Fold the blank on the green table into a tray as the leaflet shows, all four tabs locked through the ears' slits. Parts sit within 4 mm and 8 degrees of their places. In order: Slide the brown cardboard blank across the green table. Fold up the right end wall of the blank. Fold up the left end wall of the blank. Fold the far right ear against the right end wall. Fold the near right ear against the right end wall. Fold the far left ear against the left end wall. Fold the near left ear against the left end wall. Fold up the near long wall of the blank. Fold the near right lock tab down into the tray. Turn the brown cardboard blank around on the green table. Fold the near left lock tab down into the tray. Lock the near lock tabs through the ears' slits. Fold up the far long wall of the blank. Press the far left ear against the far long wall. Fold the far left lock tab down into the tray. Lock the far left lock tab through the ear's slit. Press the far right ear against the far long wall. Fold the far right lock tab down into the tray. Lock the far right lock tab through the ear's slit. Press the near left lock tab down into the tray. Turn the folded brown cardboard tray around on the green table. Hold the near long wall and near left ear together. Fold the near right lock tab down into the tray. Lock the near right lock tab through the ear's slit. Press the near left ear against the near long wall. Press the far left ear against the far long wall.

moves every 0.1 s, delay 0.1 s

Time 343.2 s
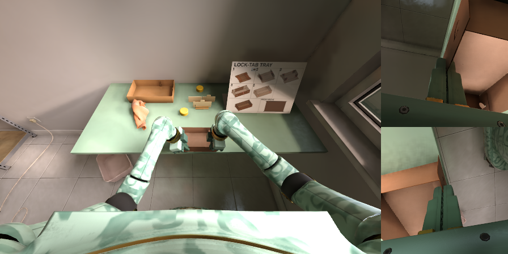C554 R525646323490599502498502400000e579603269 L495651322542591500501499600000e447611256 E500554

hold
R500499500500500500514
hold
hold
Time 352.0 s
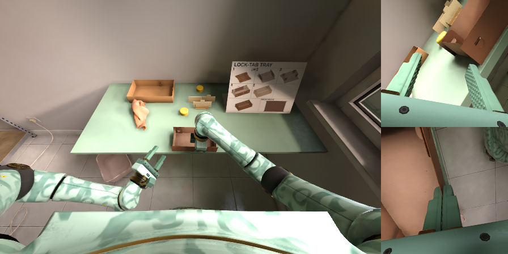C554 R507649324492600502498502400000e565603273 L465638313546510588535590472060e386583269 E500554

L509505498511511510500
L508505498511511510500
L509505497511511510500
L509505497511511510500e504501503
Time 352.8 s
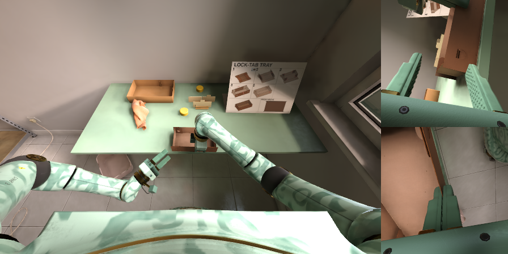C554 R507649324492600502498502400000e565603273 L473643312571500570502600498060e392584275 E500554

L509501509
L503500503500500500500
hold
hold
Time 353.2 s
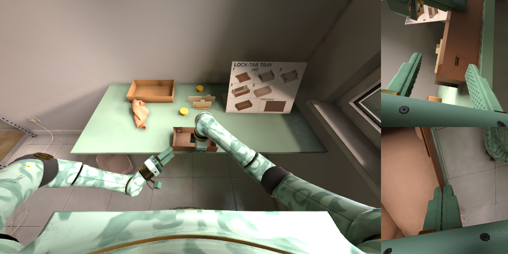C554 R507649324492600502498502400000e565603273 L477644316572500569500600500060e395585277 E500554

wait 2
L510496505
L520493511
L519494512
L510498509
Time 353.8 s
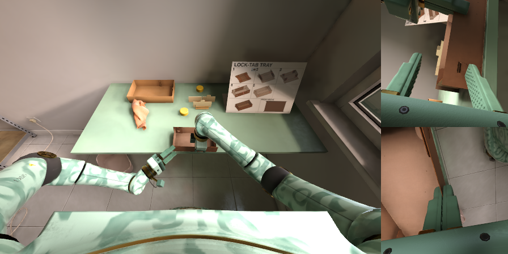C554 R507649324492600502498502400000e565603273 L482643318572500569500600500060e397585278 E500554

L503499507
L501498507
hold
L500497501
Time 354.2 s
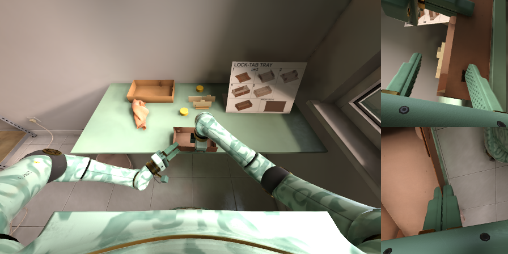C554 R507649324492600502498502400000e565603273 L484642321572500569500600500060e399585280 E500554

L500496499
hold
R501500499 L500497500
L500498500
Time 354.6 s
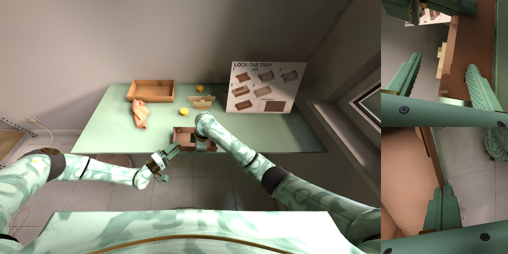C554 R507649324491600502498502400000e565603273 L484641322572500569500600500060e398585280 E500554

hold
hold
L500501498
L499503496
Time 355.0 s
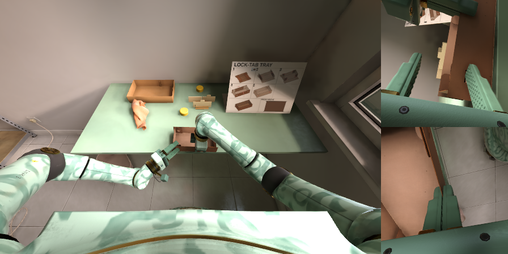C554 R507649324491600502498502400000e565603273 L484641322572500569500600500060e398584280 E500554

L497504492
L493504488
L489504485
L487503485
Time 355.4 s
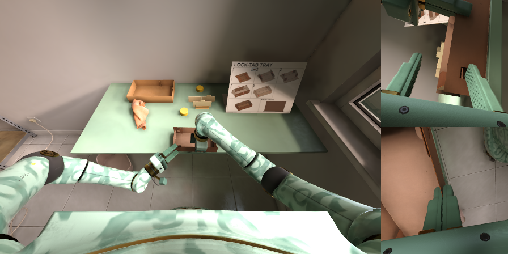C554 R508649323492600502498502400000e565603273 L482642318572500569500600500060e397585278 E500554

L492502490
hold
R500500500
hold
L498498498500500500495
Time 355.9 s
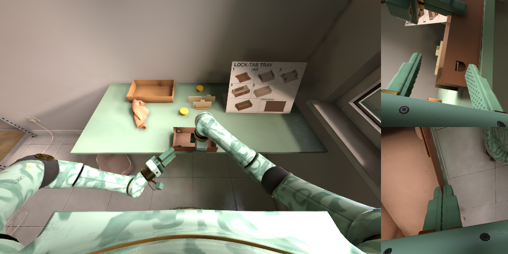C554 R508649323492600502498502400000e565603273 L479643315572500569500600500060e395586276 E500554

L489488491
L480478484500500500493
L476470484
L477465488501501500493
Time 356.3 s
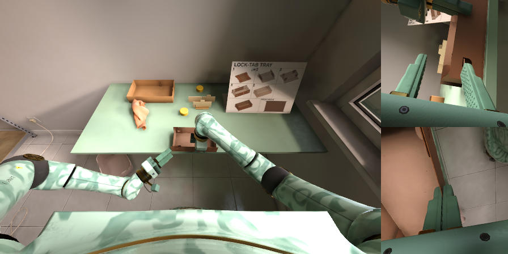C554 R507649324492600502498502400000e565603273 L475639311572500569500600499047e389582274 E500554

L478463492
L479466494e472474480
L487478496
L495491498
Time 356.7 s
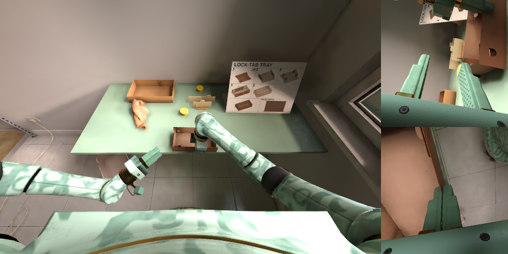C554 R507649324492600502498502400000e565603273 L465624308572500569500600500040e377570268 E500554

hold
hold
hold
L500499501499499499500
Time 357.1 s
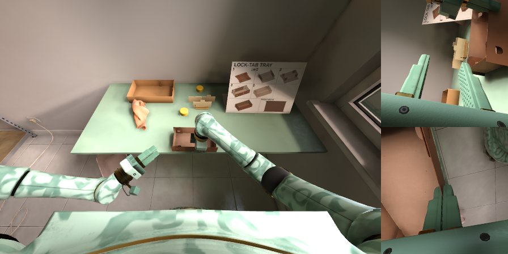C554 R507649323492600502498502400000e565603273 L464622308572500569500600500040e375569266 E500554

L500498506498497497500
L499497512496495495500
L498495517495493492500
L496493523493490488500e505504505
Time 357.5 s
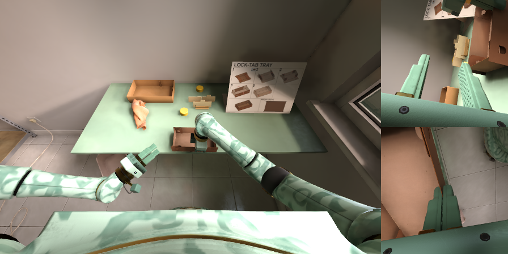C554 R507649324492600502498502400000e565603273 L464621310570499572504600497040e375569267 E500554

L494492528491488485500e506505507
L493491533489485482500e507506507
L491491535488483478500e508508506
L488491537487481475500e510509507
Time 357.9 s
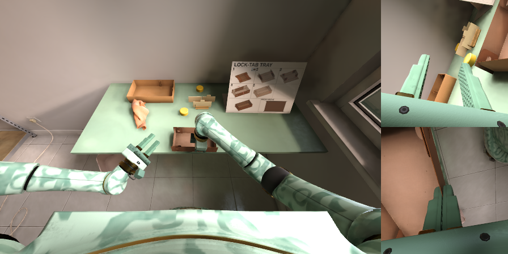C554 R507649323492600502498502400000e565603273 L462618322556496583526596487040e378571269 E500554

L485493537486479473500e511509507
L482495536485477470500e512510507
L481498533484476467500e513511508
L480502530484474465500e514512508
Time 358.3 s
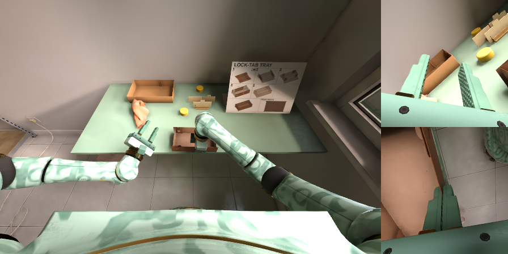C554 R508650324492600502498502400000e565603273 L456616338528498596565574482040e382575272 E500554

L481506525484473464500e515512507
L483510518484472463500e516513507
L486514511484471463500e517513507
L490518505483470462500e518512507
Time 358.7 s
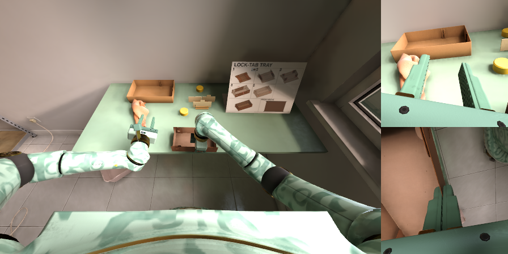C554 R507649324492600502498502400000e565603273 L448618349494516598596529501040e388579275 E500554

L495519499483470463500e518511506
L501520491482471464500e517512505
L507519486482471466500e517512504
L513518482481472468500e517511504
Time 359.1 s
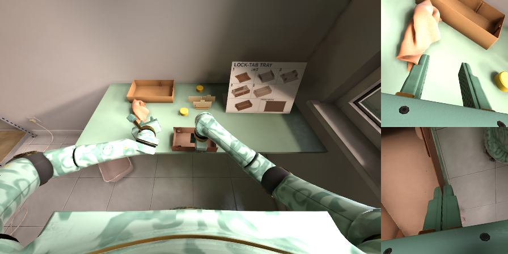C554 R507649324492600502498502400000e565603273 L445626350472550582589482541040e395584278 E500554

L518514478481474470500e517510504
L522511476481476473500e516509503
L524507475481478475500e516508502
L525502475481480478500
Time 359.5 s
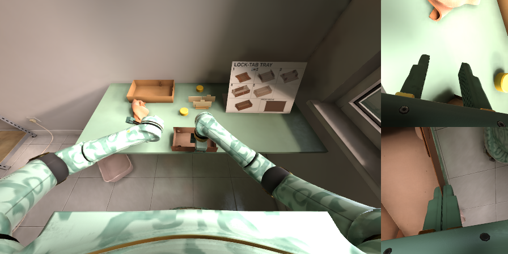C554 R507649323492600502498502400000e565603273 L452632341474581553553466578040e402589279 E500554

L525499476482483480500
L524496478483486482500
L523493479484487484500e511506501
L520491482486489487500e511507500
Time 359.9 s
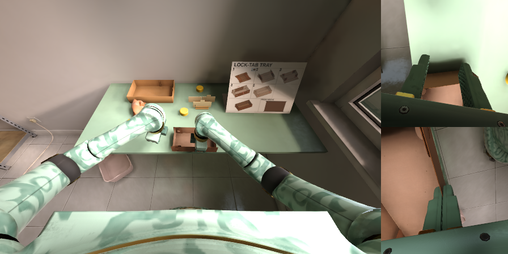C554 R507649324492600502498502400000e565603273 L462633331491596525521478595040e407591279 E500554

L517492484488492489500e509505500
L514492487490494491500e506503500
L511493490492495493500e505502500
L507495493494497495500e504501500
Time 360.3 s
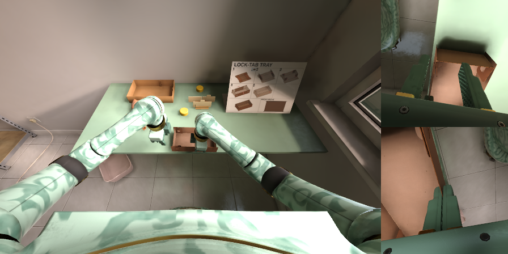C554 R507649323492600502498502400000e565603273 L469629324505600507505493600040e411593279 E500554

L504497496496499497500e502501500
L502498498
hold
hold
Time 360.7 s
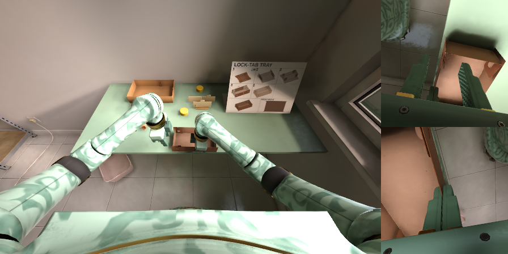C554 R507649324492600502498502400000e565603273 L471628323510599501502499600040e412594279 E500554

hold
L512515500500499499497
L524528500500499499496
L525529499
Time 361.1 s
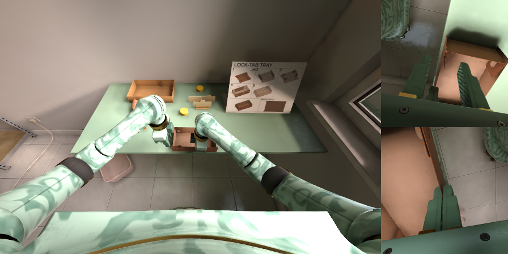C554 R508649324492600502498502400000e565603273 L475632323511599501502499600036e414595279 E500554

L519522500
L510513500501500500500
hold
L501500499
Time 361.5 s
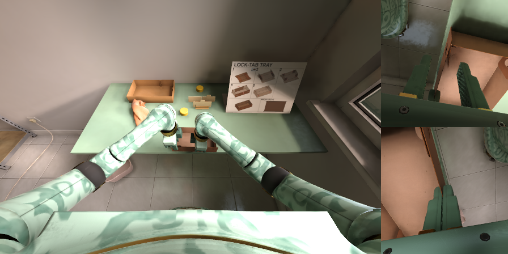C554 R507649324492600502498502400000e565603273 L481640323511599501502499600036e422599277 E500554

hold
hold
hold
L501510502501500500488
L502520503501500500480
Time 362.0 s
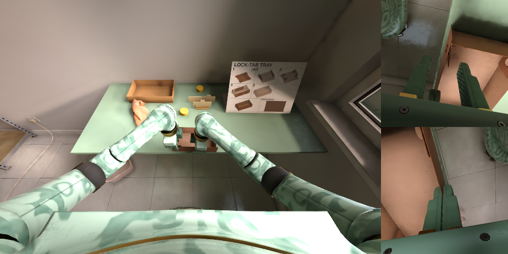C554 R507649324492600502498502400000e565603273 L481640322511599501502499600036e422600276 E500554

L502521502
L501514501
L500508500
hold
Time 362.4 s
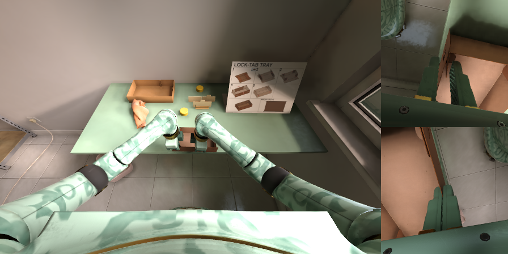C554 R507649323492600502498502400000e565603273 L482647323511599502502498600016e424601274 E500554

hold
L500499500500500500491
hold
hold
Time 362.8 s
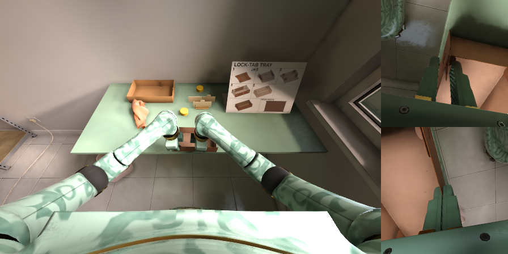C554 R507649324492600502498502400000e565603273 L482648323511599502502498600006e424601274 E500554

hold
L500499499500500500495
hold
hold
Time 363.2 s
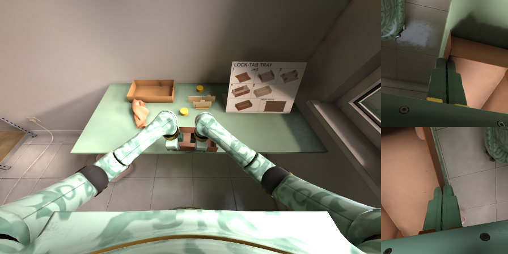C554 R507649324492600502498502400000e565603273 L482648323511599502502498600000e424601274 E500554

hold
L500500500500499500514
hold
hold
hold
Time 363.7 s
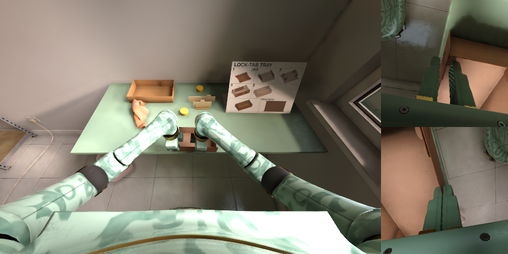C554 R507649324492600502498502400000e565603273 L482648323511599501501498600014e424601274 E500554

hold
L501501500
L501503500
L500506500
L499509500
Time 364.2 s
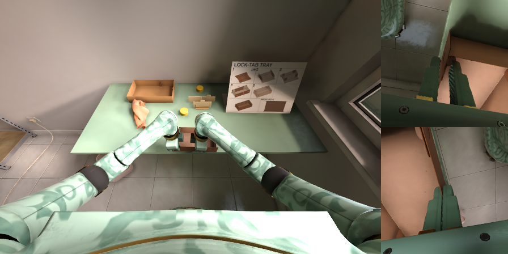C554 R507649323492600502498502400000e565603273 L482649323511599502501498600014e424601274 E500554

L500510500
L500509500
L500508500
L500506500
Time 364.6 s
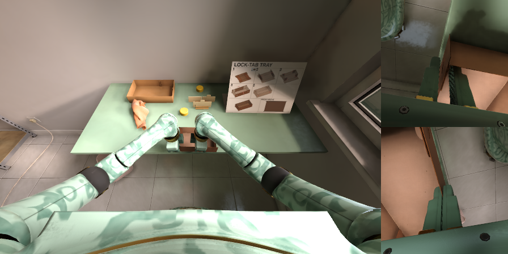C554 R507649324492600502498502400000e565603273 L482653323511599501501499600014e424602273 E500554

L500498499
L500489499500500500514
L500479499e499499502
L500473499500500500514e499497504
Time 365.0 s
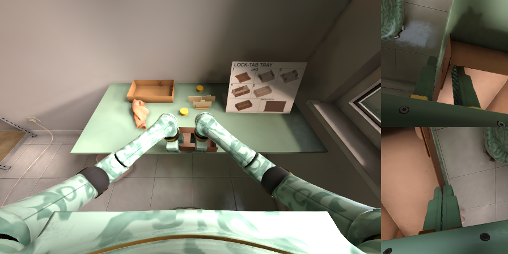C554 R507649324492600502498502400000e565603273 L482651323511599501501498600028e424602273 E500554

L500472499e498495506
L500476500e498495507
L500486499
hold
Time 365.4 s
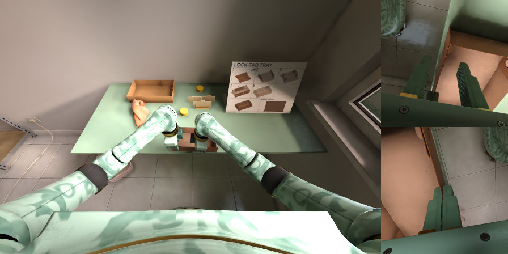C554 R507649324492600502498502400000e565603273 L482641323511599502501498600036e423601275 E500554

L500499500
hold
L500500503
L501499522
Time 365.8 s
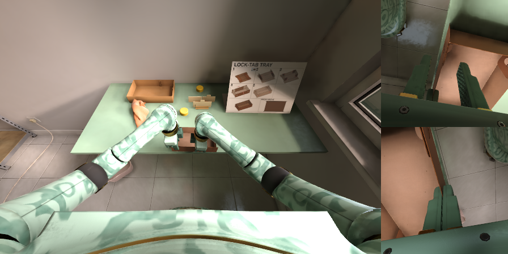C554 R507649323492600502498502400000e565603273 L482640323511599502501498600036e423600276 E500554

L501499542499500500500
L501499552498500500500
L501498553498500499500
L501497546
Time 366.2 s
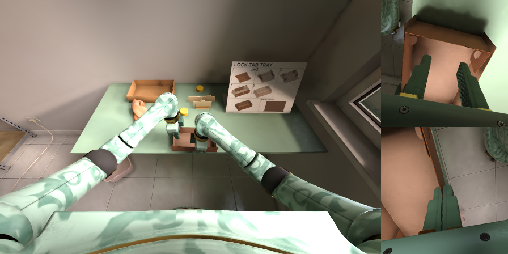C554 R507649323492600502498502400000e565603273 L482641340510599499501501600036e430595284 E500554

L501498536500500500500
L500499521
hold
hold
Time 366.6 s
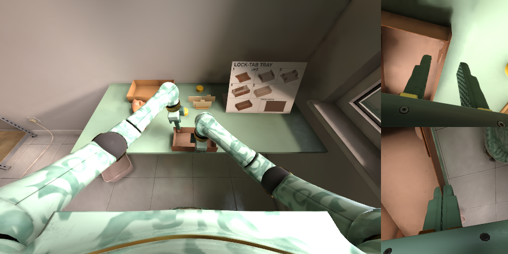C554 R507649323492600502498502400000e565603273 L483640353511599497502503600036e438585294 E500554

hold
L500508500501500500494
L500517499501500500486
L500518499
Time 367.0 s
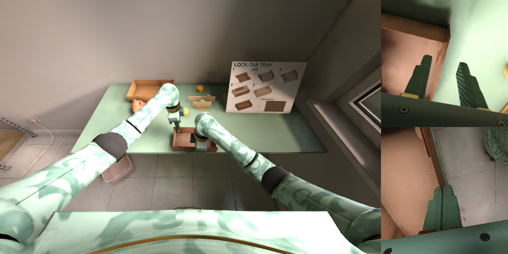C554 R507649323492600502498502400000e565603273 L483643353511599498502502600022e438586294 E500554

L500513500
L500507500501500500500
hold
hold
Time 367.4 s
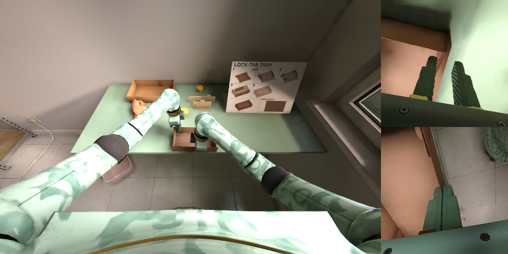C554 R507649323492600502498502400000e565603273 L483648353511599499502501600022e439587293 E500554

L500499500500500500485
hold
hold
hold
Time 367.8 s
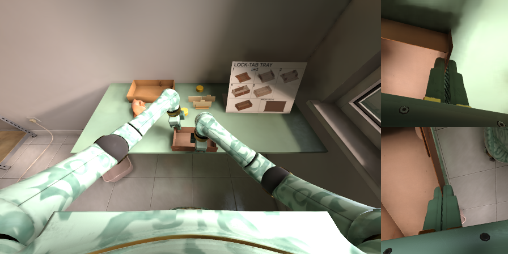C554 R507649324492600502498502400000e565603273 L483648353511599499502501600004e439587293 E500554

L500499500500500500495
hold
hold
hold
L499499500500499500514
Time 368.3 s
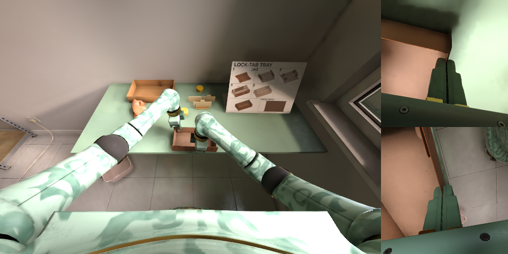C554 R507649324492600502498502400000e565603273 L483648353511599498502501600000e439587293 E500554

hold
L500500500
hold
L500499499501500500514
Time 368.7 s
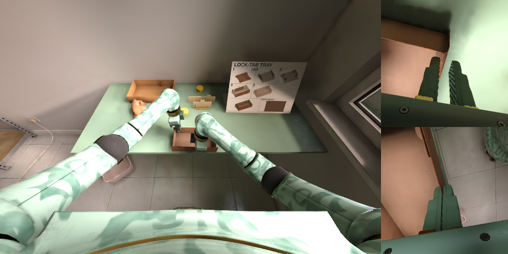C554 R507649323492600502498502400000e565603273 L483648353511599498502501600014e439587293 E500554

L500494499
L500489499500500500508
L501483500
L500481500
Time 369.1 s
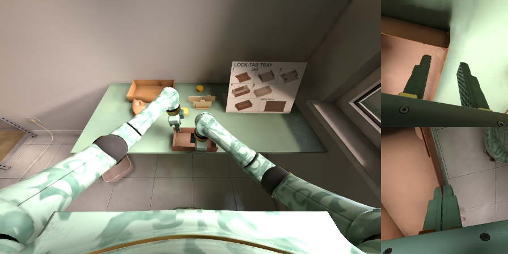C554 R507649323492600502498502400000e565603273 L483644353511599499502501600036e438587293 E500554

L500487500
hold
hold
hold
R500499500500500500512 L487484498
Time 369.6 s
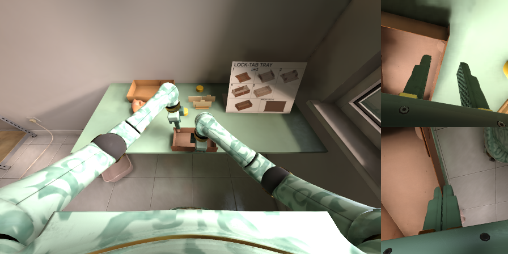C554 R507649323492600502498502400000e565603273 L483640353511599499501501600036e437586293 E500554

R500499500500500500526 L474469495500500498500
L465471487500500494500
R500497499500500500506 L464481477500501490500
R500482499 L464489470500501487500
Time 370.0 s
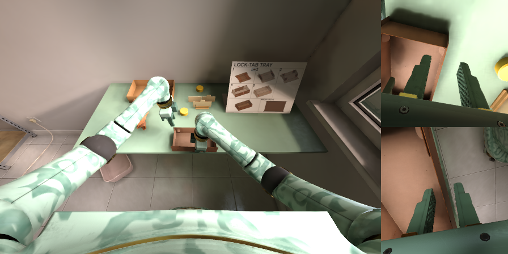C554 R507649324492600502498502400026e565603273 L474631351515599500501500600036e427588291 E500554

R502466501 L464492468500500486500e454515463
R510463508500500501500 L464493467500500485500e457513460
R519468515500500502504 L464493466500500485500e459509458
R525476521500500504500 L465493467500500486500e462505457
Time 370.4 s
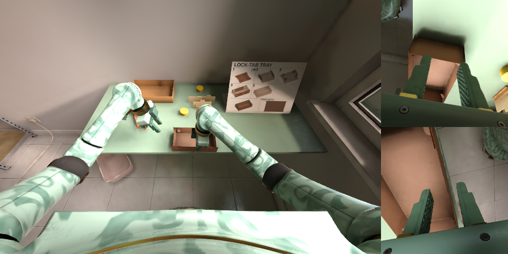C554 R509638325491600502498502400032e566601276 L459627338534594501501499600036e408594277 E500554

R527481522500500504500e514491508 L467493470500501487500e467502459
R518489514 L479496480500501491500
R506496505
R501500501 L499500499
